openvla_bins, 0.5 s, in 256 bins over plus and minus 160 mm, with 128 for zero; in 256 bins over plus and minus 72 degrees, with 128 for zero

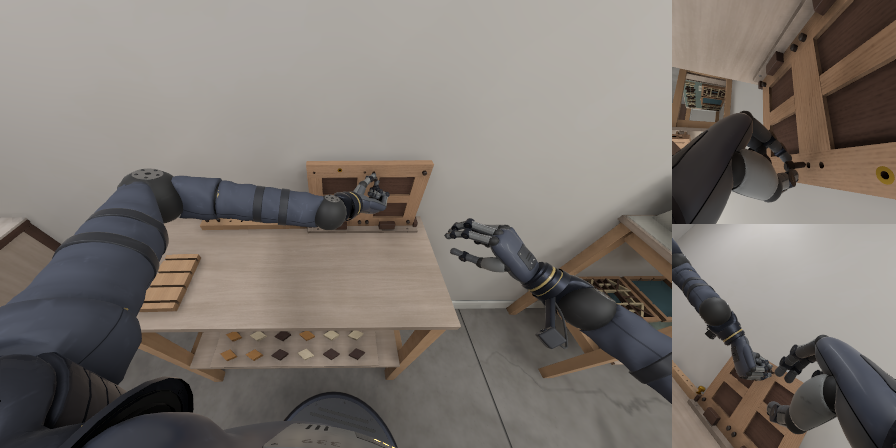R 258 42 488, -62 -11 78, -36 -85 -40, 32, tips 15 24 124, 24 70 125, 6 70 126, -10 40 66, -22 39 60. L 108 -120 628, 42 -81 42, -50 -59 -64, 2, tips 16 -34 124, 16 -58 126, 6 -44 67, -10 -42 59, -21 -41 54. Base. Head 12 47. Camera 617, 0 -68 -73

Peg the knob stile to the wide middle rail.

128 128 128 128 128 128 84 128 128 128 128 128 128 128 128 128 128 128 128 128 128 128 128 121 135 131 126 125 0 128 128 128 128 128 128 128 128 128 128 128 128 128 128 128 128 128 128 128 128
